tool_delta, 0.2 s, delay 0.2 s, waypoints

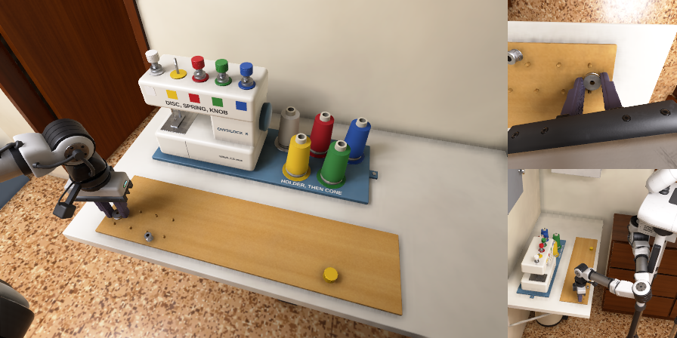R -325 567 357, 0 100 -1, -100 0 2, 25. Base. Camera 588, -1 76 65, 100 1 0

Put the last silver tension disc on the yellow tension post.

R491495444500500501497 B499500500
